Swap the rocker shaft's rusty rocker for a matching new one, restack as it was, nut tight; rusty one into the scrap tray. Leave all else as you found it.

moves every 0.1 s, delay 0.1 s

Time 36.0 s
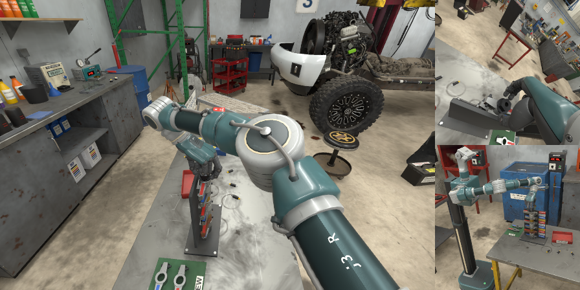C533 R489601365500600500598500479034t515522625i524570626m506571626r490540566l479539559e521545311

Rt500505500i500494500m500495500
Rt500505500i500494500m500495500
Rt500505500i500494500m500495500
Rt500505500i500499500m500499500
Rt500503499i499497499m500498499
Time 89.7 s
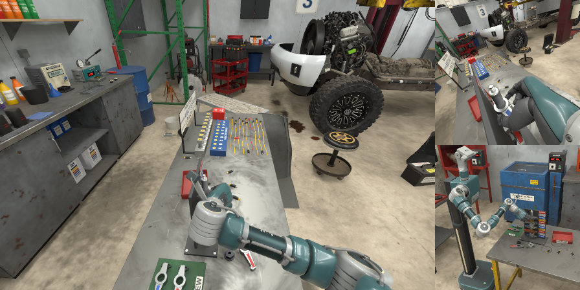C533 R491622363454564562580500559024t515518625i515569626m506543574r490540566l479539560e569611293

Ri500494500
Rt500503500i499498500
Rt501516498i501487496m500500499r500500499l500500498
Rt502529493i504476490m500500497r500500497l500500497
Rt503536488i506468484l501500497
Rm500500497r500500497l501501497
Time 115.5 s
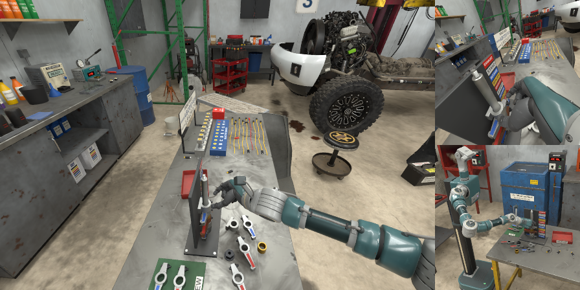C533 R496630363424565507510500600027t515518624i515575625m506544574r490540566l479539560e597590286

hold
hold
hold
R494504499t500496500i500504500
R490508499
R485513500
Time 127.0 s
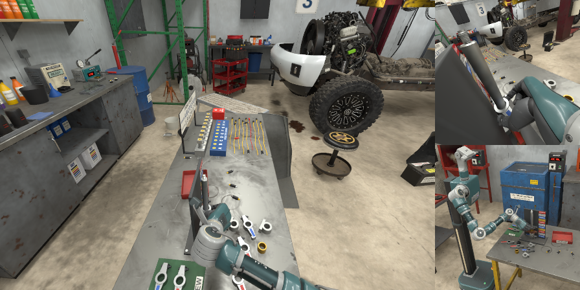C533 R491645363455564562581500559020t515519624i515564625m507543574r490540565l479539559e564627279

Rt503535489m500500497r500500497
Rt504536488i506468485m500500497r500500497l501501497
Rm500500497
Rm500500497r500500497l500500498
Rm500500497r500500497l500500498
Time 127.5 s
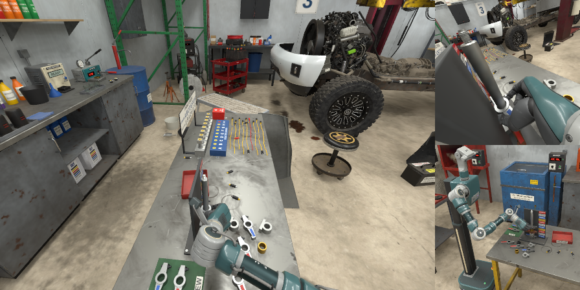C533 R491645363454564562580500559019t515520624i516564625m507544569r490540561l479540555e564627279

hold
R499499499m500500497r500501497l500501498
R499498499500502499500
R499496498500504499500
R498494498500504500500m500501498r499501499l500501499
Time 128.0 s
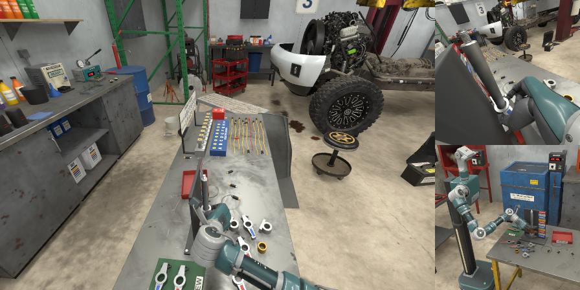C533 R491645363456564562582500558019t514520624i516564625m507544565r491541557l479540552e562628279

R498487498501503500500
R499476499501502500500
R499463499t507535489r500502499e499491513
R499452499e499486518
R500446499e496485519
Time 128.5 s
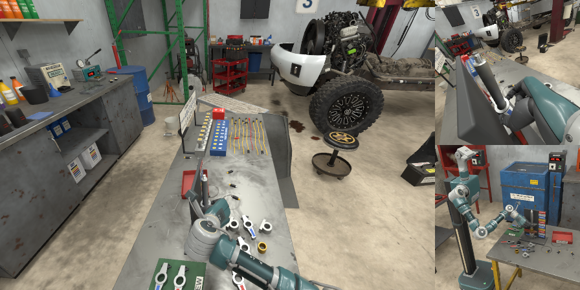C533 R491633363459564565584499554019t513520624i516564625m507545563r490543556l478541551e561624284

R499443499e493484520
R499443498e491481522
R499443498e490479523
R502449496e492480519
R508457492e499484514
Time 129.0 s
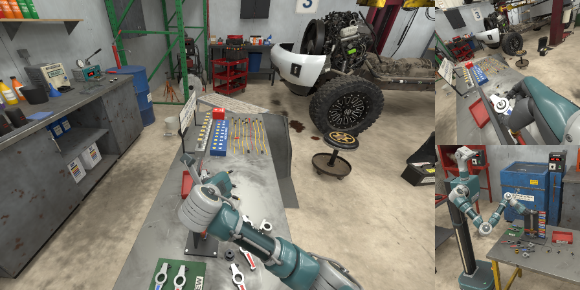C533 R491603363459564565584499555019t514520624i516564625m507545563r490543556l478541551e556614294

R518472485e511492503
R530490477500500500500e526502491
R537508472500499500500e539511477
R538521472500498500500e546516466
R534531475500496500500e548515458
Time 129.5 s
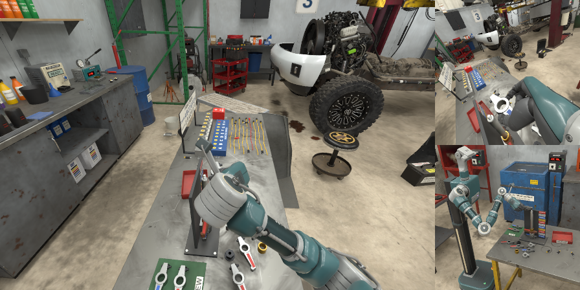C533 R507599351457564564583499556019t514520624i516564625m507545563r490543556l478541551e571616287

R529539478500496500500e548513453
R526543480500495500500t507535488l500501500e546508449
R525544481500495500500e545501448
R525545482500495500500e543493449
R524545482500495500500e539487452
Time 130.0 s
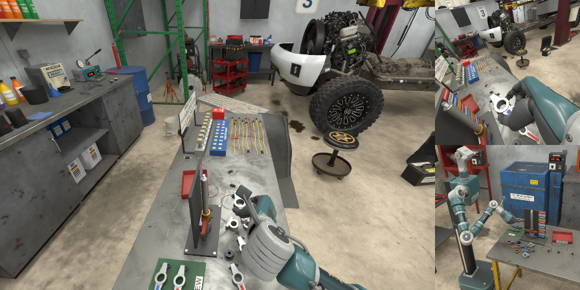C533 R522622341452564560578500563019t516520624i516564625m507545563r490543556l478542551e595619261

R524545482500495499500e535483455
R524544482500495499500e531480459
R524544482500495500500e527477464
R524545482500495500500e523477469
R525545482500494500500
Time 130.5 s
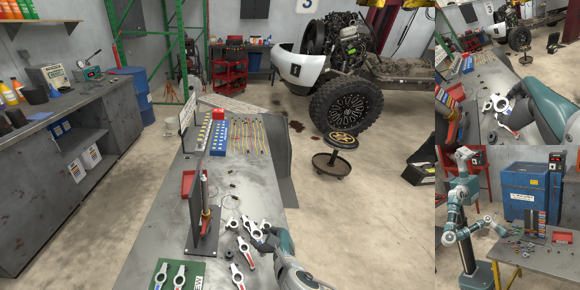C533 R533644333447564556572499569019t516520624i516564625m507545563r490543556l478542551e609609241

R525545482500494500500
R521545485500496500500
R514545489500497500500
R507538493e494511492
R502527496e494510497
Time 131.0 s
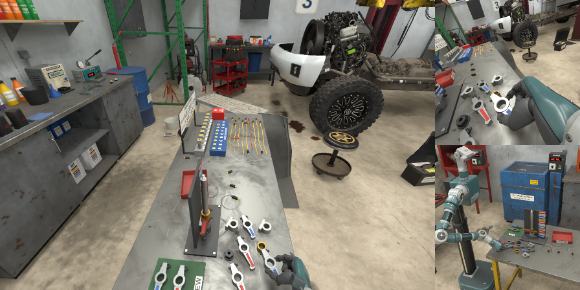C533 R544669325442564551566500575019t517520624i516564625m507545563r490543556l478542551e611608231

R500515499
R499505499
R499500499
hold
hold
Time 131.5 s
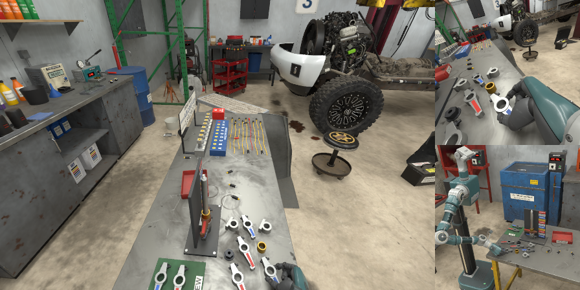C533 R544675325442564551566500575019t517520624i516564625m507545563r490543556l478542551e609610231

Rt501518496i502483494
Rt499500500i500499500
Rt500499500i500501500
R499500499t501499500i501501500
R499500499t501499500i500502500
Rt501498500i500502500
Rt500496500i500509500m500499504r500498504l501498502
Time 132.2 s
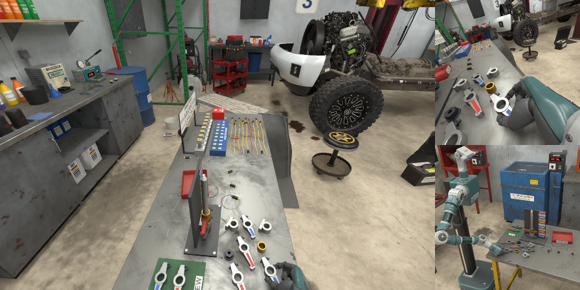C533 R544675325443564551566500575024t517517625i516567626m507545563r490543556l478542551e609610231

Rt499498500i500508500m500498507r500499503l500499503
Rt498501500i499506500m500498507r500498507l501498505
Rt498504500m499500506r500500504l500499504
R499495499m499501504r500500504l500499503
R499487500t500502500m500501503r500500502l500499504
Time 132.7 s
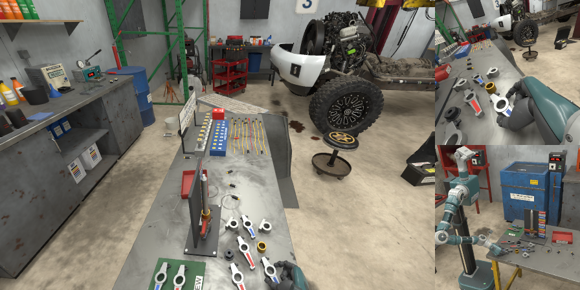C533 R544675325443564551566500575027t515517625i515575626m506543572r490541562l478540556e610610231

R496476502r500500502l500500503
R492466506500499500500
R482465514500497500500m500500501r500499501l501500501
R471471524500496500500r500499501e494506525
R462477530500495500500e486515532
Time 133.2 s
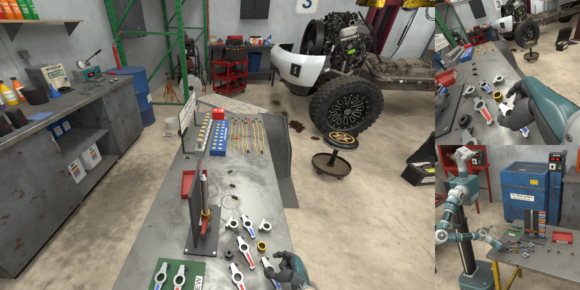C533 R537659331441564549564500577026t515518625i515575626m506543574r490541565l479539560e611608238

R460480532500495500500r500500501e482517535
R460481532500495500500
R460480532500495500500
R460480532500495500500
R460480532500495500500e475507540
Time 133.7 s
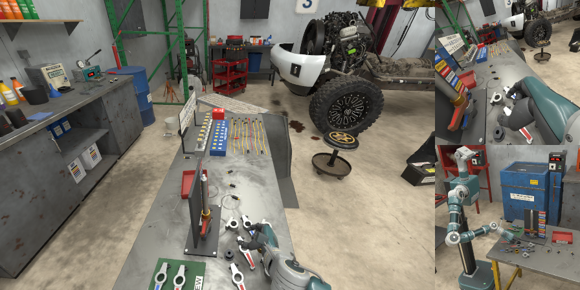C533 R518650347437564544557500582026t515518625i515575626m506543574r490541566l479539560e598617257

R460482529500495500500e473505539
R459485525500496500500e470506534
R462491517e472506526
R471496508501499500500
R483499502
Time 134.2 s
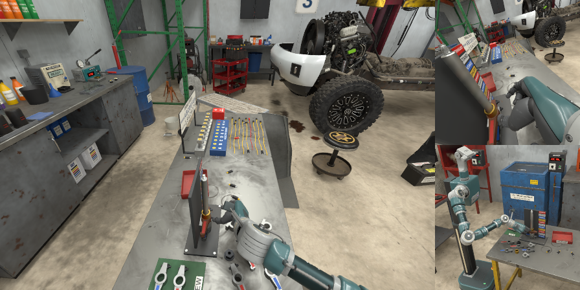C533 R498643360434564539551500586026t515518625i515575626m506543574r490541566l479539560e584620273

R493499500
hold
hold
hold
hold
R496504500
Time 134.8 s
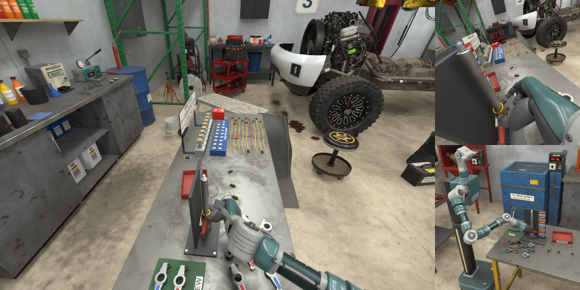C533 R495643360434564539551499586026t515518625i515575626m506543574r490541566l479539560e583621274

R493508503
R489513505499500499500
R486515507
R488513506
R491510504
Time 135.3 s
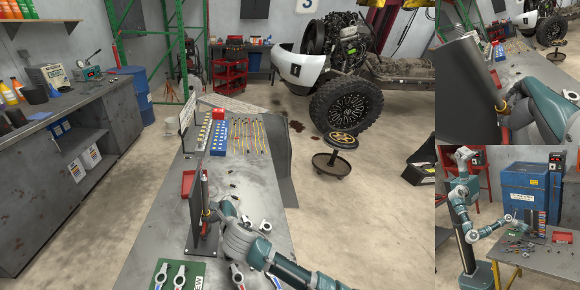C533 R490649363434565539551500586026t515518625i515575626m506543574r490541566l479539560e577624275

hold
R498501499
hold
hold
Rt500503500i500496500
Rt500505500i500494500
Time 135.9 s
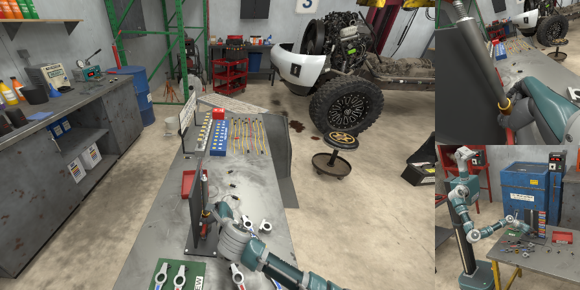C533 R489651364434565539551500586026t515519625i515575626m506543574r490541566l479539560e575624275

Rt500505500i500494500
Rt500505500i500494500
Rt500505500i500494500
Rt500505500i500493500
Rt500504499i500495499
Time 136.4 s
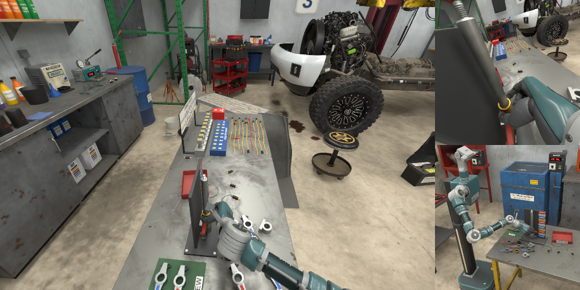C533 R489650364434565539551500586016t515524625i515567626m506543574r490541566l479539560e575624275

Rt501510497i502489496m500500497r500500498l500500498
Rt501517495i503483494r500500497l500500497
Rt502518495m500500497l501500497
Rt501518495i502483495m500500497r500500497l501500497
Rm500500497r500500497
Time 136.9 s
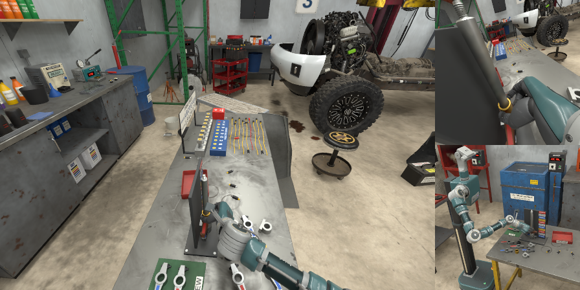C533 R489651364434565539551500586015t515525624i515566625m507544570r490541562l479539556e575624275

R499498499m500500497l500500498
R499493500m500500497r500500497l500500498
R498485500
R498472500m500500497r500501497l500501498e504490511
R498460499e505485515
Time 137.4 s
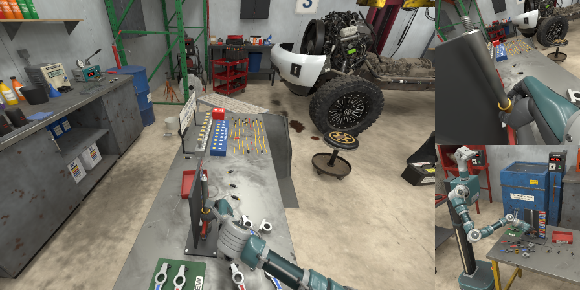C533 R489644364434565539551500586015t515525624i515566625m507544566r491541559l479539554e576622277

R499450499m500500497l500501498e505483517
R499445499t502517496m500501498r499501498e503482518
R499443499e501480520
R498443499e499479521
R498444499m500501499r500501499l500501499e497478521
